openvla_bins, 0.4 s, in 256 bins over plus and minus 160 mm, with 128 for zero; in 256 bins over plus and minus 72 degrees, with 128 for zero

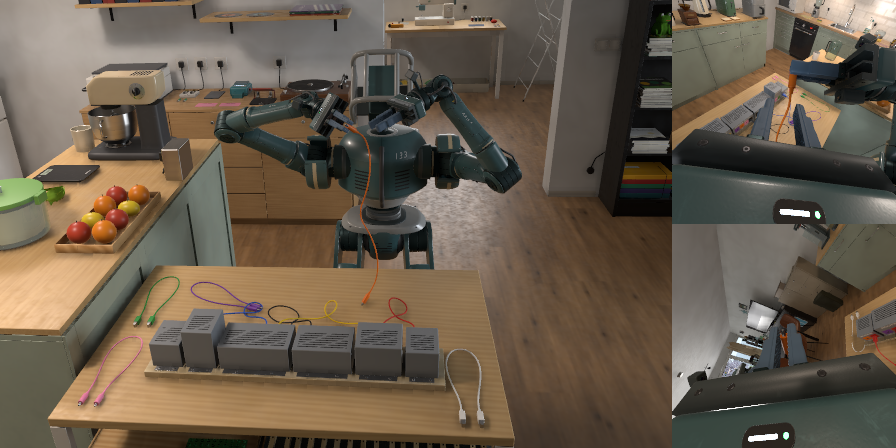R 26 -257 1613, 47 40 -78, -52 85 12, 11. L 109 -261 1640, -82 52 -23, -44 -33 84, 28. Base. Camera 1020, -4 -90 -44

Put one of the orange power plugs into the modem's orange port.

135 129 126 128 128 128 0 119 126 127 133 125 132 64 128 128 128
